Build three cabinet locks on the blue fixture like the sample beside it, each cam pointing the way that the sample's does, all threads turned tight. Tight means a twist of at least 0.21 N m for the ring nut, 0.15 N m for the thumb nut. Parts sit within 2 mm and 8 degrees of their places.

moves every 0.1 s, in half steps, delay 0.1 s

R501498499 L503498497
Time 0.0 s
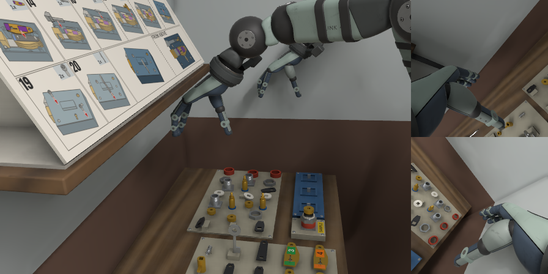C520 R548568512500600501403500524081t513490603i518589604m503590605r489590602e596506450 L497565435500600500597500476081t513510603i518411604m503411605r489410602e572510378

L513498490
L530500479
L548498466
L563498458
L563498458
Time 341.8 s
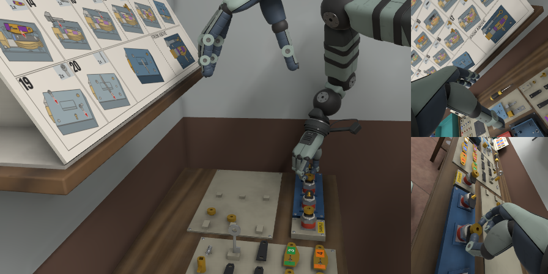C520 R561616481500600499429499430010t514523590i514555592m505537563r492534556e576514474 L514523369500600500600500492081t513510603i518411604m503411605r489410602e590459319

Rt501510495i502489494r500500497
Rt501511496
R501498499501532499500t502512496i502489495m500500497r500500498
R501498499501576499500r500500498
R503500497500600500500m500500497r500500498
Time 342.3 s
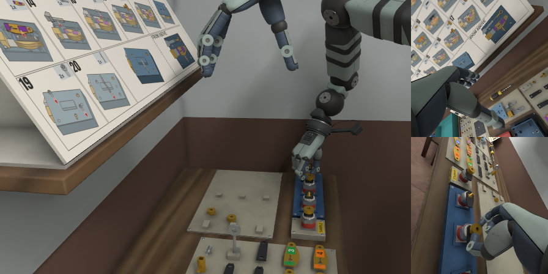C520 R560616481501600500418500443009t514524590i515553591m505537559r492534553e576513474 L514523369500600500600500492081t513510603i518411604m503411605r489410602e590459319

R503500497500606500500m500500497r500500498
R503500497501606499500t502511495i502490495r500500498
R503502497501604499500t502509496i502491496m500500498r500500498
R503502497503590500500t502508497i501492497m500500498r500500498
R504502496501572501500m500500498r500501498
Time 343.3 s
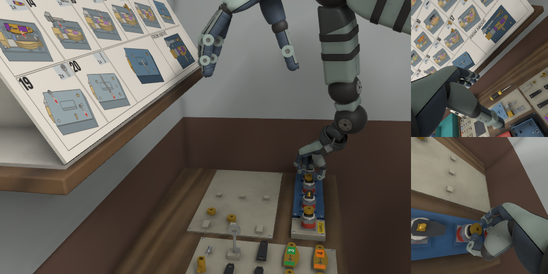C520 R562617481500600499442501581009t514524590i515554591m505538553r492535547e565501456 L514523369500600500600500492081t513510603i518411604m503411605r489410602e590459319

R500500497501568499500e472512452
R500500497500584500500
R500500497501598501500
R501500496503606500500
R500500497501608499500
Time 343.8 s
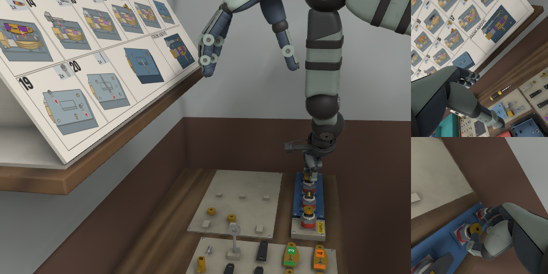C520 R562617481499600499514501599009t514524590i515553591m505538553r492536547e559503444 L514522369500600500600500492081t513510603i518411604m503411605r489410602e590459319

R500500497501610499500
R500500497501610499500
R500500497500610500500
R501500499500608500500
R501500499499608499500
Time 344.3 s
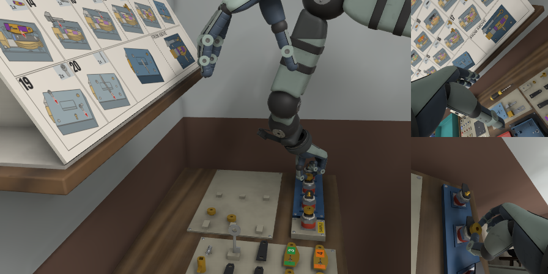C520 R561617480500600500591500541009t514524590i515553591m505538553r492536547e561506451 L514523369500600500600500492081t513510603i518411604m503411605r489410602e590459319

R501500499500610500500
R501500499500610500500
R501500499500598500500t501504498i501495498
R503500500500560500500t500501500i500499500
R503498500500510500500t500499500i500501500
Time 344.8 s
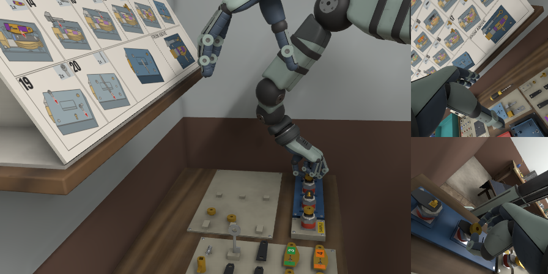C520 R561617480500600500587500451009t514524590i515554591m505538553r492536547e571514470 L514523369500600500600500492081t513510603i518411604m503411605r489410602e590459319

R503498497499452501500
R503500497499410501500t500498500i500501500
R503498497500392500500i500501500
R503498497500390500500t500495500i500504500
R504498499500392500500t500496500
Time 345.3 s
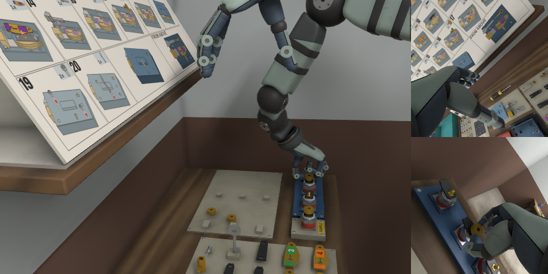C520 R561617480500600500599500513012t514522590i515556592m505538553r492536547e565510460 L514523369500600500600500492081t513510603i518411604m503411605r489410602e590459319

R504498501500394500500t500498500
R501496501501392501500i499502500m500499504r500499503
R501498501501392501500m500498506r500498505
R500498500500394500500m500498506r500498506
R500498500499394501500m500500505r500499505e500494494
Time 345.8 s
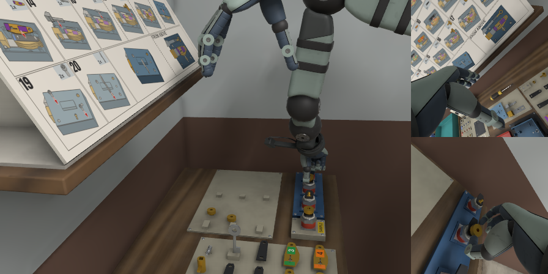C520 R562617481500600500542500591016t514519590i514560592m505536557r492534550e559504445 L514523369500600500600500492081t513510603i518411604m503411605r489410602e590459319

R500498500499392501500m500501504r500500504
R500498500500398503500
R500498500500418503500m500500502e518496535
R500498500501434501500
R499498499500440500500
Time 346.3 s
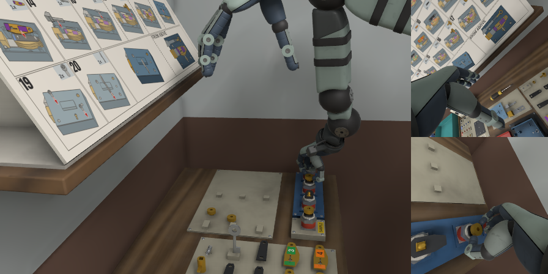C520 R562617481500600499456501590017t514519590i514560592m505537562r492534555e561502449 L514522369500600500600500492081t513510603i518411604m503411605r489410602e590459319

R499500499500442500500
R499498499500442500500
R500498500500442500500
R499498499499440501500
R497498497499428501500
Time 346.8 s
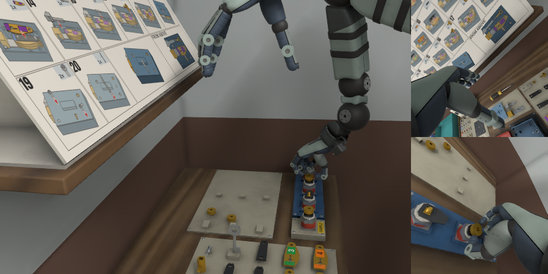C520 R561617481501600500416501554017t514519590i514560592m505536562r492534555e572502465 L514523369500600500600500492081t513510603i518411604m503411605r489410602e590459319

R497498497499412501500
R499496496500400503500
R499496496500394503500i500499500
R499498496499392501500t501504500i501496500
R501500496500392500500t501505500i501495500
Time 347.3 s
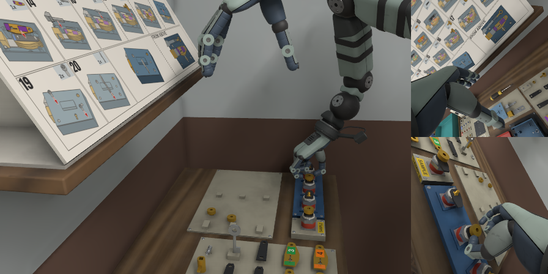C520 R560616481500600500405500470016t514519590i514559592m505536562r492534555e579508474 L514523369500600500600500492081t513510603i518411604m503411605r489410602e590459319

R501498496500420500500i501495500
R501498496500466500500
Ri500498500
Rt500501499i501496498
R503498497t500508497i501490495m500500498r500500498
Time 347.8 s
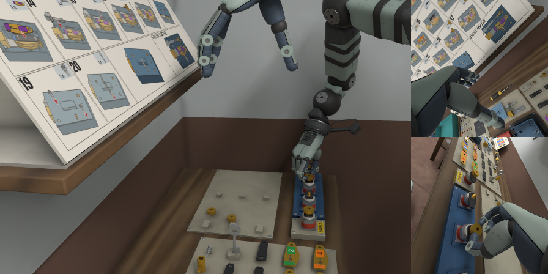C520 R561617481500600500429500430010t515524590i515554592m505536562r492534555e577513474 L514523369500600500600500492081t513510603i518411604m503411605r489410602e590459319

Rt501514493i503485491m500500497
Ri502487493r500500497
Ri503486494m500500497
R501498499500524500500t501512495i502488495m500500497r500500498
R504498499500566500500t501510496i501489495r500500498
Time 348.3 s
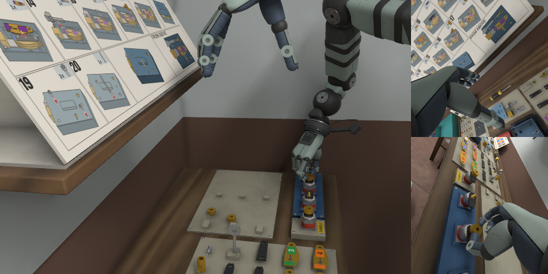C520 R560616481500600500427500432008t514524590i518553591m505536559r492534552e577513474 L514523369500600500600500492081t513510603i518411604m503411605r489410602e590459319

R507500499500596500500t501508497i498491496m500500497r500500498
R507500499500606500500t501506498i500493497r500500498
R504500499500606500500t501504498i501494498m500500497r500500498
R504500499501602499500t501503498i501496498r500501498
R503500497501594499500t501501499i500497499m500501499
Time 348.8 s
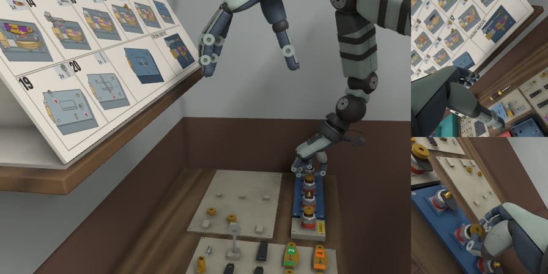C520 R561617481500600500401500516008t514524590i515553592m505537555r492534549e580506474 L514522369500600500600500492081t513510603i518411604m503411605r489410602e590459319

R503500497500576500500i500498499m500501501r500501500
R504500496500562500500i500497499m500500502r500500502
R504500496501556499500t501502499
R503500497501556499500i501495498r500500501
R501500496500558500500t501503499r500501499
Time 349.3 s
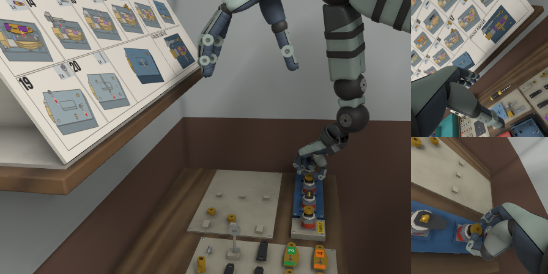C520 R562617481500600500432500573009t514524590i515554592m505537556r492535550e570501462 L514523369500600500600500492081t513510603i518411604m503411605r489410602e590459319

R501500496500558500500m500501499
R501500499501562499500m500501498r500501498
R501500499501578499500
R501500496501594499500i501495498
R500500497501604499500
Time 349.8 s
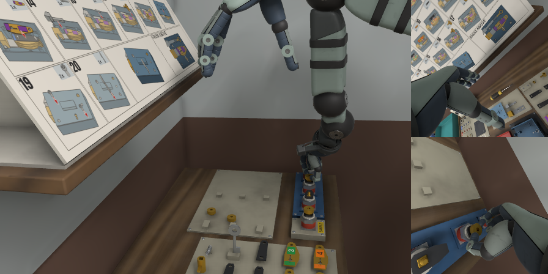C520 R562617481500600499489501599009t515524590i515553592m505538554r492536548e560502447 L514523369500600500600500492081t513510603i518411604m503411605r489410602e590459319

R500500497501608499500
R501500496501610499500
R501500496500608500500
R500500497500608500500
R500500497500608500500
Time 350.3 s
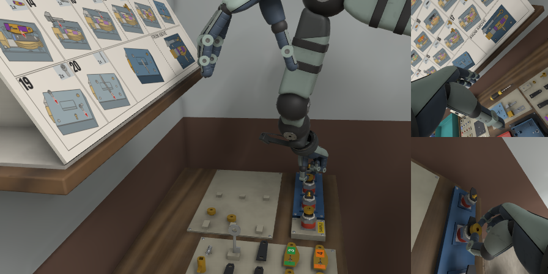C520 R562617480500600500578500563009t515524590i515553592m505538554r492536548e560505449 L514523369500600500600500492081t513510603i518411604m503411605r489410602e590459319

R500500497500608500500
R500500497500608500500
R500500497500608500500
R500500500500602500500t500502499i500497499
R500500500499568501500t500501500i500499500
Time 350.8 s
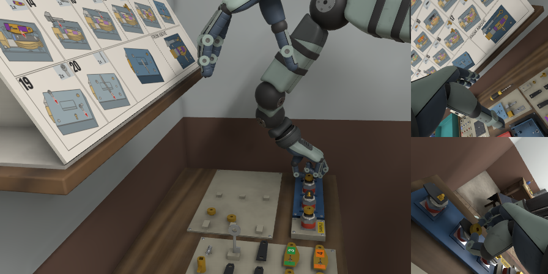C520 R561617480500600500594500467009t515524590i515553592m505538554r492536548e568513466 L514523369500600500600500492081t513510603i518411604m503411605r489410602e590459319

R501498499499524501500t500499500i500501500
R503498497500466500500e479500479
R503500497500416500500t500499500i500501500
R503500497500394500500t500498500i500501500
R503496497501392501500t500496500i500503499
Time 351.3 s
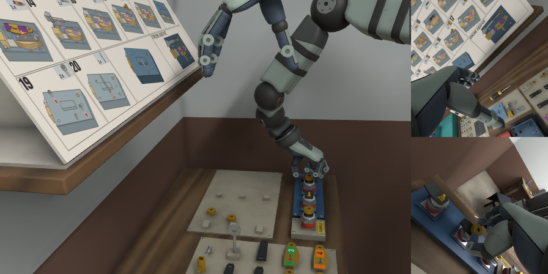C520 R561617480500600499597500476011t514523590i515555592m505538554r492536548e568514466 L514523369500600500600500492081t513510603i518411604m503411605r489410602e590459319

R506496500501392501500t500494501i500504499
R504498501500392500500t500497500
R504498501500392500500m500499503r500499502
R501498499499392501500i499501501m500500505r500499504
R501498499499394501500t500501500m500500505r500499505
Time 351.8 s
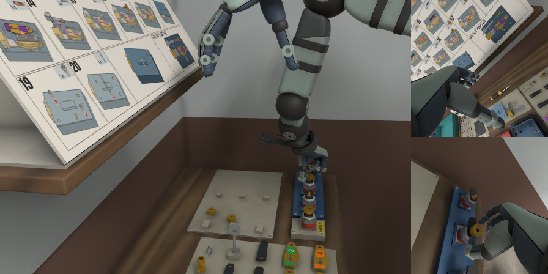C520 R562617480500600500564500577018t514518590i515559591m505537555r492535549e561505451 L514522369500600500600500492081t513510603i518411604m503411605r489410602e590459319

R500498500501394501500m500500505r500499505
R500498500501392501500m500499504r500499504
R500498500499394501500
R500498500500410503500e520494534
R499498501500430503500
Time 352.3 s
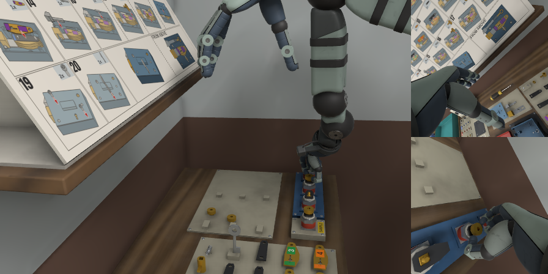C520 R562617481501600499471501596017t514519591i514560592m505536562r492534555e561502449 L514523369500600500600500492081t513510603i518411604m503411605r489410602e590459319

R500498500500440500500
R500498500500442500500
R501498499500442500500
R499498499500442500500
R499498499499442501500
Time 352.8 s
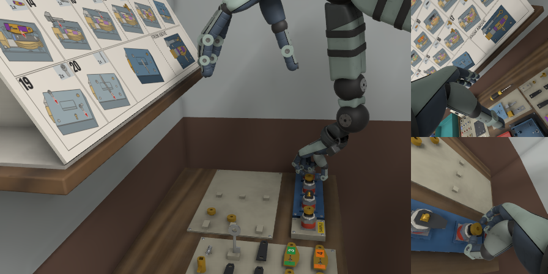C520 R562617481501600500425501566017t514519591i514560592m505536562r492534555e572500464 L514523369500600500600500492081t513510603i518411604m503411605r489410602e590460319

R497498497499432501500
R497496497500414503500
R497496497500402503500
R499498496500396503500
R500498497499394501500t500503500i500497500
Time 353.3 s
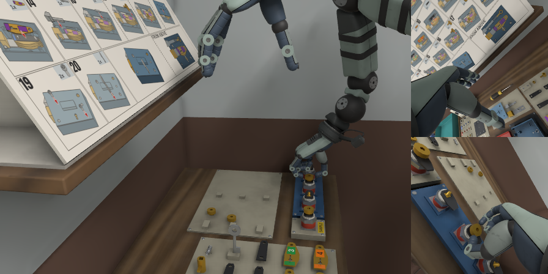C520 R561617481500600500400500505017t514519591i514560592m505536562r492534555e581505475 L514523369500600500600500492081t513510603i518411604m503411605r489410602e590460319

R500498497500392500500t501505500i501494500
R501498496500410500500
R503498494500452500500t500503500
R503498494500486500500t500502500
Rt500501499i501495498
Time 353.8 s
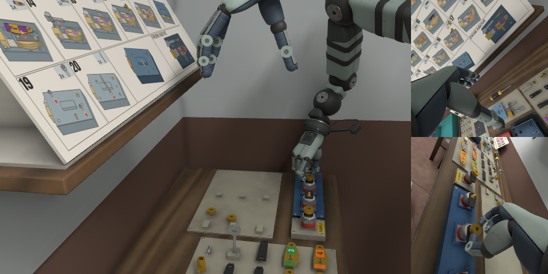C520 R561617481500600500429500430010t515523591i515555592m505536562r492534555e579511476 L514523369500600500600500492081t513510603i518411604m503411605r489410602e590460319

R503498497t500507496i502489494m500500498r500500498
R501500499500518500500t501513493i503485491m500500497
R501500499500558500500t501512495i502488494r500500497
R501500499500592500500i502487494m500500497
R503500497500604500500i501488494m500500497r500500498
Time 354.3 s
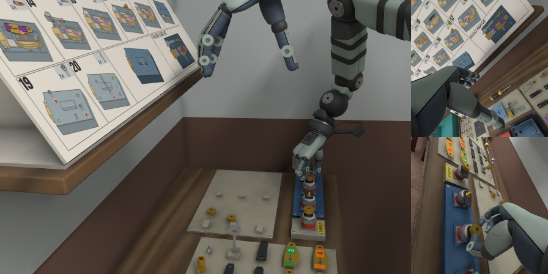C520 R561617481500600500411500454009t513524590i515553592m505536559r492534553e580510476 L514523369500600500600500492081t513510603i518411604m503411605r489410602e590460319

R504502499500606500500t503510497i502489495r500500498
R503502497501608499500t503508497i502490496m500500497r500500498e482482479
R503502497501600499500t503507497i502491496r500500498
R504502496500580500500t503505498i501492497m500500498r500500498
R504502496500564500500t503504498i501494497m500500498r500500498
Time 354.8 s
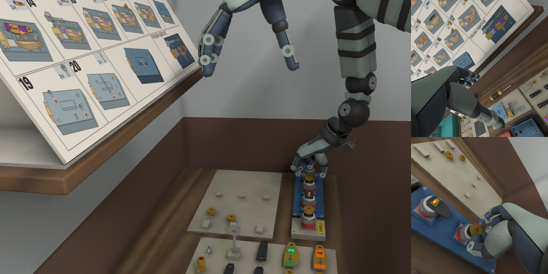C520 R561617481500600500411500546008t513524590i516553592m505536555r492534550e578503472 L514523369500600500600500492081t513510603i518411604m503411605r489410602e590459319

R504502496500558500500i500494498m500501498r500501498
R501502496501558499500t502503499i500495498
R501500496501558499500m500501499
R501500496500558500500i501494498r500501499
R500500497500560500500
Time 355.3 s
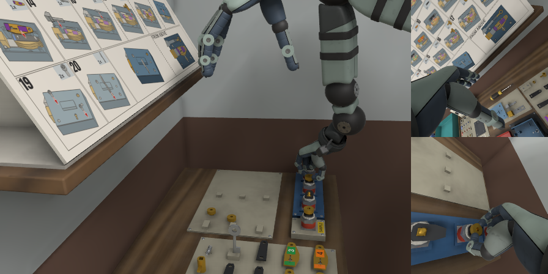C520 R562617481500600499448501585009t514524590i515553592m505537553r492535548e567501458 L514523369500600500600500492081t513510603i518411604m503411605r489410602e590459319

R501500499501576499500
R503500497503594500500
R501500496503604500500i501495498
R499500496501608499500t502502499m500500501r500500501
R500500497501610499500
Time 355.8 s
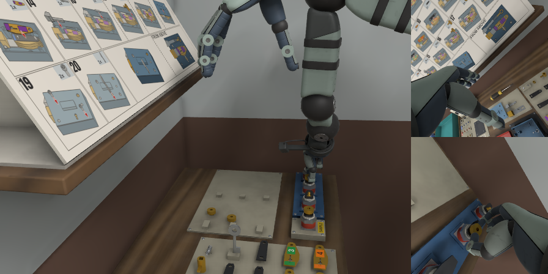C520 R562617481500600500526500597009t514524590i515553592m505538553r492536547e560503447 L514523369500600500600500492081t513510603i518411604m503411605r489410602e590459319

R501502496501610499500
R500502497500610500500t501502499m500500501
R500500497500608500500r500500501
R500500497499608499500
R500502497499610499500
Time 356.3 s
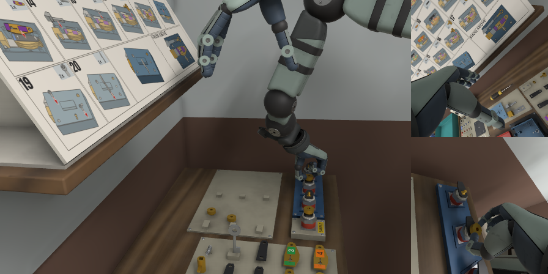C520 R561617480500600500596500530009t515524590i515553592m505538554r492536548e562508455 L514523369500600500600500492081t513510603i518411604m503411605r489410602e590459319

R501500499500610500500
R500500500500606500500i500496499
R501500499500574500500t500501500i500498500
Rt500499500i501500500
R503498497500474500500i500501500
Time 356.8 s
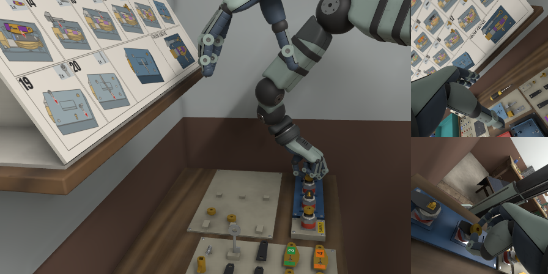C520 R561617480500600500586500449009t515524590i515553592m505538554r492536549e573516472 L514522369500600500600500492081t513510603i518411604m503411605r489410602e590459319

R503500497499424501500t500499500
R500498497499398501500t500499500i500501500
R501498499500392500500t500497500i500502500
R506498500500392500500t500494501i500505499
R506498500500392500500t500496500i500504499
